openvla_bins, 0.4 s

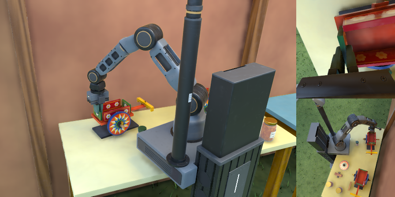R -251 57 1426, -5 90 44, 81 -22 54, 8. Base. Camera 1585, 4 -90 -44

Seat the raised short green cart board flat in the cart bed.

127 134 132 128 128 128 0 128 128 128
